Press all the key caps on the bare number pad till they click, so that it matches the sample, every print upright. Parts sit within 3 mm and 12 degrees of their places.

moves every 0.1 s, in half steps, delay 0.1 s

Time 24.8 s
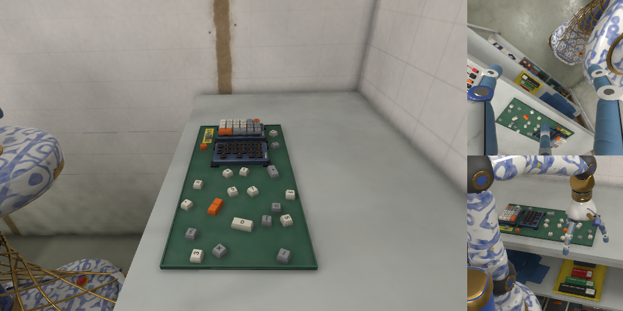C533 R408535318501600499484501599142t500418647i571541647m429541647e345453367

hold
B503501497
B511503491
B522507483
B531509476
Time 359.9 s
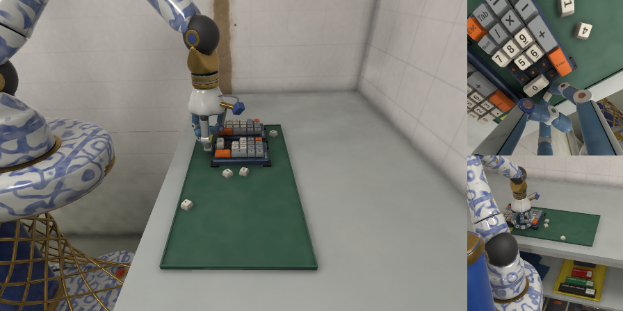C533 R484589399500600500409500459027t500529603i516509648m484509647e423476418

R500500465
R500500449500498500500e515500484
R501500434500490500500
R499500428500480500500
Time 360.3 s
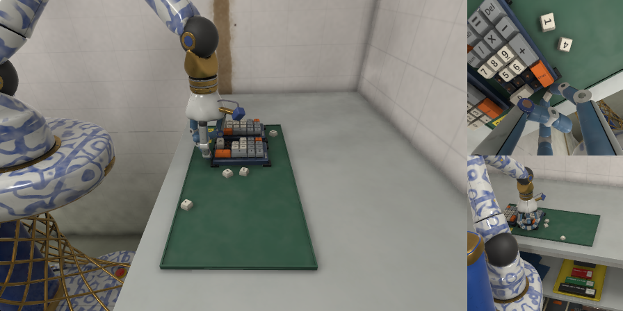C533 R485589388500600500410500456027t500529603i516509648m484509647e426476414

R497500435500460500500
R495500446498442500500
R495500462498426500500
R495500479500416500500
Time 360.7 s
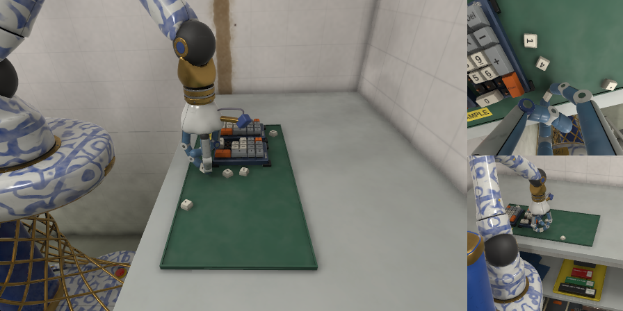C533 R484589376500600500436500423027t500529603i516509648m484509647e429473404

R494498491500414500500
R491500498500414502500
R492500502500422502500
R494500499500434500500
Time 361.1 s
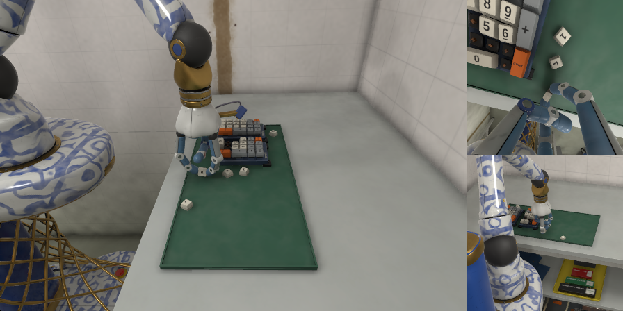C533 R482589375500600500495500400027t500529603i516509648m484509647e428470397

R496500499500454500500
R498500499500472502500
R500500500500486500500
R500502500
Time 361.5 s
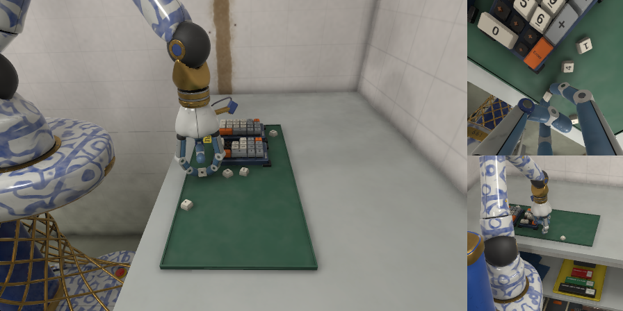C533 R482589375500600500520500402027t500529602i516509648m484509647e427469395

R500506500
R500510500
R500508500
R500506500
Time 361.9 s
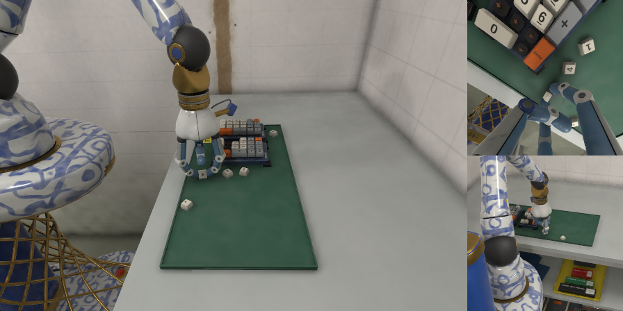C533 R482591375500600500520500402027t500529603i516509648m484509647e428469395

hold
hold
hold
Ri502501500m498501500
hold
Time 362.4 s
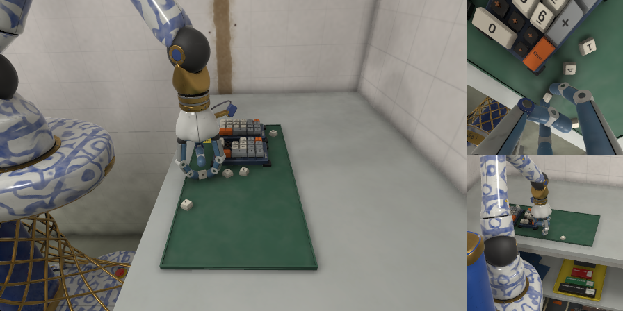C533 R482591375500600500520500402028t500529603i516509648m484509647e429470395

hold
Ri502501500m498501500
hold
Rm498501500
Ri502501500m498501500
Rm498501500
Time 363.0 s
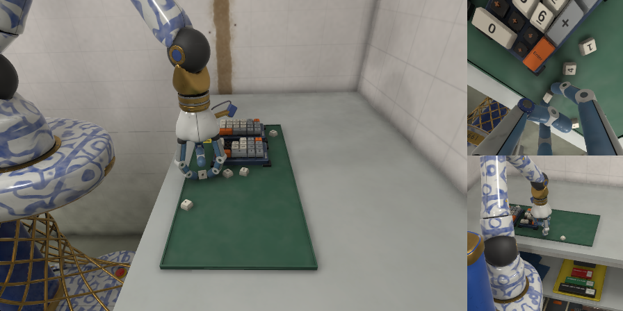C533 R482591375500600500520500402032t500529602i518510647m480511647e429470395

Ri502502500m498501500
Ri503502500m498501500
Rt500500499m498501500
hold
R500498500
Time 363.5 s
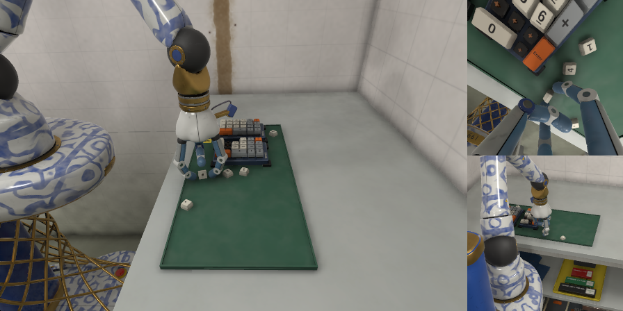C533 R482591375500600500520500402036t500529602i521512647m478512647e429470395

R500488500t500500501
R500478500i501501500m500501500
R500472500
R500474500i502501500
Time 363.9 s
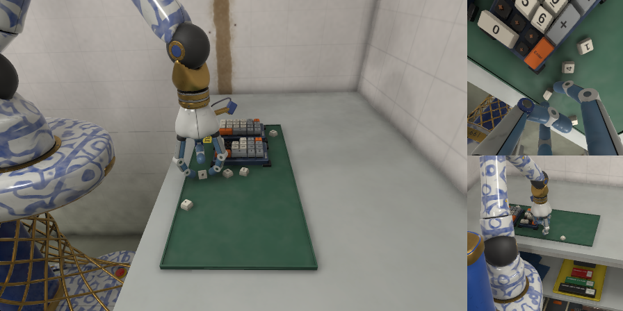C533 R482588375500600500520500402037t500529603i522512648m478512647e426468394

R500484500
Ri501501499
hold
Ri500500499m499500499
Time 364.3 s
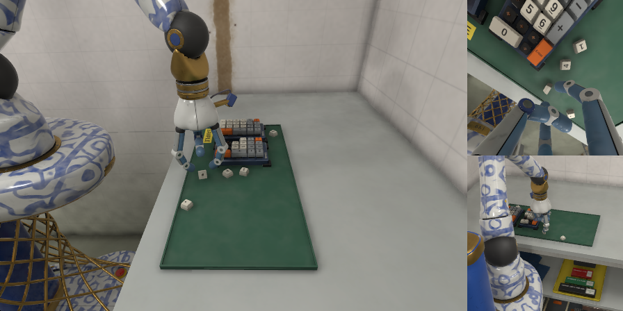C533 R482585375500600500520500402038t500529603i523513647m478513647e425467394

Rt500488520i494496500m506497499
Rt500452542i499499500m501500500
Rt500455536m499501500
Rt500463521i502502500
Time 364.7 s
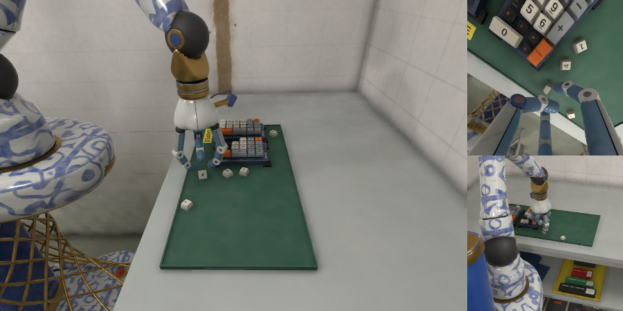C533 R482585375500600500520500402021t500493640i521512647m479512647e425467394

Rt500481507m498501500
hold
hold
hold
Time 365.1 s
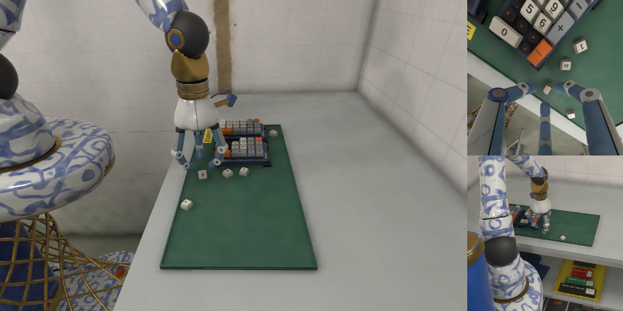C533 R482585375500600500520500402036t500474647i522513647m478513647e425467394

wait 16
R500500498t500496500i504502500m496502500
R501500494502498500500
R502500489502494500500
R503500485500492500500
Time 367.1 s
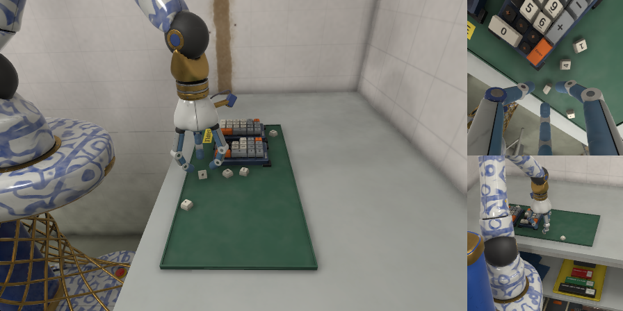C533 R482585374500600500521500402043t500471647i525515647m475515647e425467393

R503500485
R503500487500496500500
R502500491500496500500
R501500496
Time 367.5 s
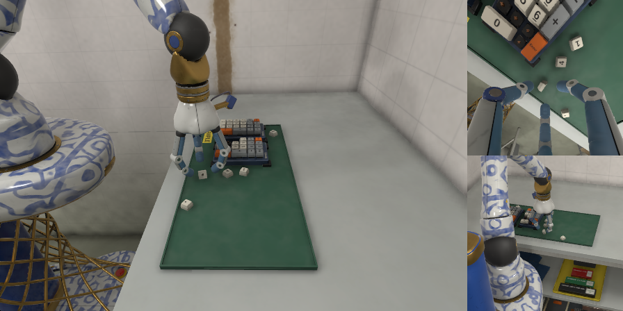C533 R483585371500600500525500403044t500470647i526515647m474515647e426467392

hold
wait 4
R500502500
R500506500
R498510500
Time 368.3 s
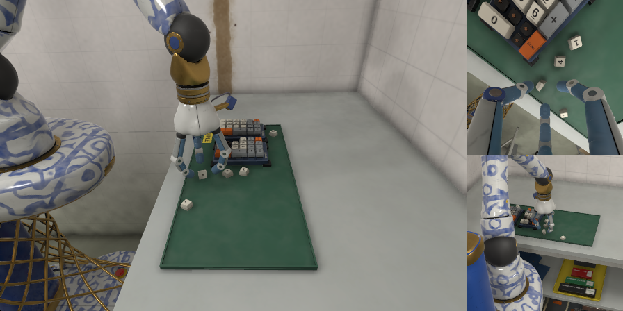C533 R483586371500600500526500403044t500470647i526515647m474515647e427468392

R498510500
R500510498
R500512498
R500512500
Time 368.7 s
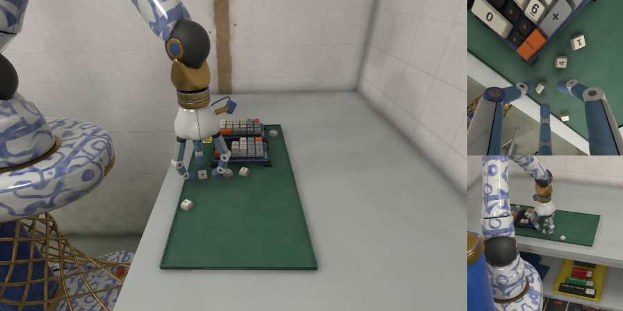C533 R483589371500600500526500403044t500470647i526515647m474515647e428469392

R500510500
R500508498
R501504496
R502500491
